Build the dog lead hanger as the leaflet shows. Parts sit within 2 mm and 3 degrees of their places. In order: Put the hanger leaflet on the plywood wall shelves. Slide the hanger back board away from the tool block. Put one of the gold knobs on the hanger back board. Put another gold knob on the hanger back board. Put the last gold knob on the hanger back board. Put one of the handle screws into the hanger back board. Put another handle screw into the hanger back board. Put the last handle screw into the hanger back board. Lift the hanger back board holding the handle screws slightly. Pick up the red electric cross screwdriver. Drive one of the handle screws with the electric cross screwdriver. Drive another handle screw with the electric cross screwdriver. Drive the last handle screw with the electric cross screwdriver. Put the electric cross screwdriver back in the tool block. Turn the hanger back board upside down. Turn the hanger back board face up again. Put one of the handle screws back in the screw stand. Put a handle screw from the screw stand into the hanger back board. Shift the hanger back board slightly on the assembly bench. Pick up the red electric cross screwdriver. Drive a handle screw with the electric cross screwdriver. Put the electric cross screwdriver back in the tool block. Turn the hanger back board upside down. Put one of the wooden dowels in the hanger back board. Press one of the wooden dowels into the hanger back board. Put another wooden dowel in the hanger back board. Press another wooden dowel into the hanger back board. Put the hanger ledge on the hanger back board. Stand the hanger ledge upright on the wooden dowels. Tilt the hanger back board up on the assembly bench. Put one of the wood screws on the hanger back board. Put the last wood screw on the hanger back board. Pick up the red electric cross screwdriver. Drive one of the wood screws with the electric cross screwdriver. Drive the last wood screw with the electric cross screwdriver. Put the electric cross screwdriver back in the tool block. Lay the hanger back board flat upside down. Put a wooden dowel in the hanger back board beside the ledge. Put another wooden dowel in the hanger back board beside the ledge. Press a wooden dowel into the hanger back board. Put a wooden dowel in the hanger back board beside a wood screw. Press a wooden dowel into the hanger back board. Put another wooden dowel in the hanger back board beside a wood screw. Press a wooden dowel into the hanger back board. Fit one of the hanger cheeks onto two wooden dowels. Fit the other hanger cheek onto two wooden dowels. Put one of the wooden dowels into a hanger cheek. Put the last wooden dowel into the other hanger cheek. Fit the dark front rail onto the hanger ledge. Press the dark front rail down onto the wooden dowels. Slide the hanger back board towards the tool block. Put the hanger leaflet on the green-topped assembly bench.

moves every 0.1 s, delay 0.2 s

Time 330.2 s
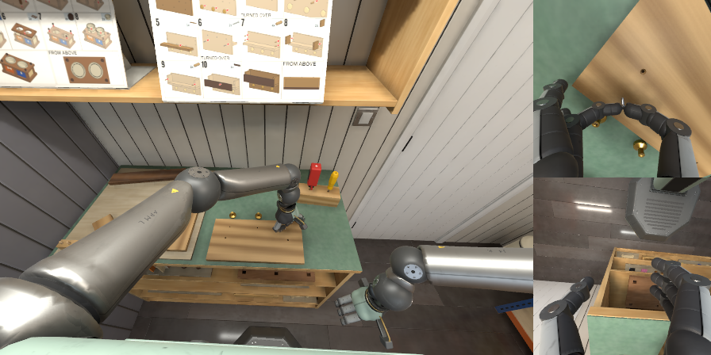C547 R570683275500600500401500487083t500449645i523550647m500550646r477550647e633571265 L518685350502600502421503439002t500512629i523418643m500492630r477414642e460580313 E502547

hold
hold
hold
hold
Lt500498499m500502499r500497498
Lt500500501m500501500r500499500
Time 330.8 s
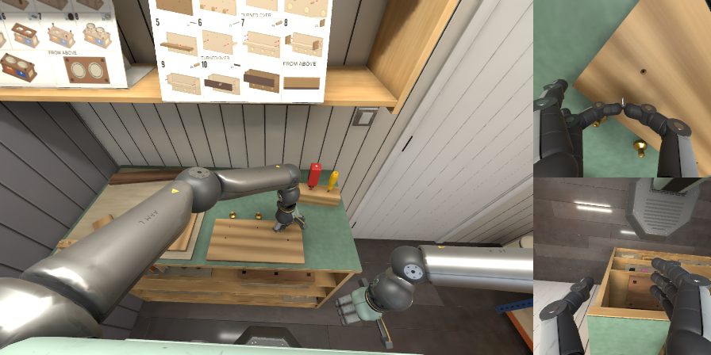C547 R570683275500600500401500487083t500449645i523550647m500550646r477550647e633571265 L518685350502600502421503439002t500512629i523418643m500492630r477414642e460580313 E502547

Lt500501500m500499500
hold
Lt500502500m500498500
Lt500505500i500490494m500494500r500492495
Li500487493m500493500r500490493
Li500487492r500488491
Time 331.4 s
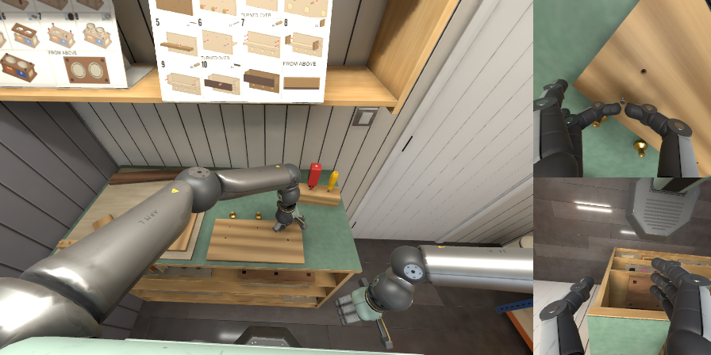C547 R570683275500600500401500487083t500449645i523550647m500550646r477550647e633571265 L518685350502600502421503439004t500513629i523418643m500491631r477414642e460580313 E502547

Li500489492r500490492
Li500492493r500493494
L499494499i500494495
L498486499r500498498
L495483498r500498498
